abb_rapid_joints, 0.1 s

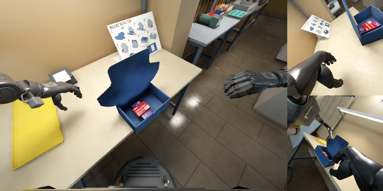R joints 23 63 2 86 134 -98 -70, 377 -359 983, -1 57 -82, 8 82 57, 24, tips 15 27 125, 21 66 125, 4 66 126, -13 67 122, -27 69 109. L joints 80 92 -81 126 83 -49 8, 385 332 916, 0 0 -100, -88 48 0, 64, tips 15 -7 124, 21 -87 126, 4 -86 125, -12 -87 122, -27 -85 110. Torso joints 255. Base. Head 0 49. Camera 103 0 1336, 60 0 -80, 0 -100 0
T_ROB_R: MoveAbsJ [22.7,62.6,1.9,85.8,134.2,-97.6,-69.9], vmax, fine, tool0;
T_ROB_R: g_MoveTo 24.3;
T_ROB_R: Set_thumb [15.1,26.8,124.9];
T_ROB_R: Set_index [21.1,66.0,125.2];
T_ROB_R: Set_middle [4.4,66.2,125.6];
T_ROB_R: Set_ring [-12.7,66.9,121.8];
T_ROB_R: Set_little [-27.4,69.0,109.3];
T_ROB_L: MoveAbsJ [80.0,91.6,-80.7,126.4,82.7,-49.1,8.2], vmax, fine, tool0;
T_ROB_L: g_MoveTo 64.1;
T_ROB_L: Set_thumb [14.9,-7.3,124.4];
T_ROB_L: Set_index [20.7,-86.5,125.7];
T_ROB_L: Set_middle [4.2,-86.2,125.5];
T_ROB_L: Set_ring [-12.2,-87.5,121.7];
T_ROB_L: Set_little [-26.9,-85.2,110.3];
Set_torso [255.4];
Set_base [0.0,0.0,0.0];
Set_head [0.0,48.8];

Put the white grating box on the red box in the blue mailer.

T_ROB_R: g_MoveTo 24.0;
T_ROB_R: Set_thumb [15.2,26.9,124.9];
T_ROB_R: Set_index [21.0,65.9,125.7];
T_ROB_R: Set_middle [4.4,66.1,125.6];
T_ROB_R: Set_ring [-12.7,66.9,121.9];
T_ROB_R: Set_little [-27.4,69.1,109.3];
T_ROB_L: MoveAbsJ [79.1,94.0,-80.2,125.0,73.6,-50.4,24.2], vmax, fine, tool0;
T_ROB_L: g_MoveTo 64.6;
T_ROB_L: Set_thumb [15.0,-6.8,124.4];
T_ROB_L: Set_middle [4.1,-86.2,125.0];
T_ROB_L: Set_ring [-12.2,-88.2,121.7];
T_ROB_L: Set_little [-27.4,-88.9,109.3];
Set_base [0.0,-0.2,0.0];
